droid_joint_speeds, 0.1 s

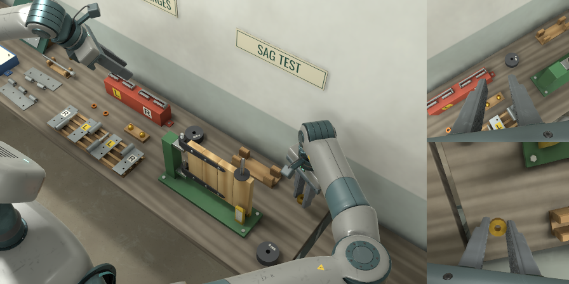R joints 93 43 -97 91 -88 85 -110, 659 -281 64, 0 0 -100, 37 93 0, 27. L joints 97 58 -62 128 89 -90 -134, 557 236 314, 52 -24 -82, -42 -91 0, 34. Torso joints 642. Base. Camera -53 -544 1196, 49 39 -78, 61 -79 -1

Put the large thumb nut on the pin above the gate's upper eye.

[0.17, -0.19, 0.08, 0.09, 0.15, 0.15, -0.30, 1.00, -0.01, 0.00, -0.01, 0.01, -0.02, 0.01, 0.01, 0.73, 0.008, 0.000, 0.000, 0.00]
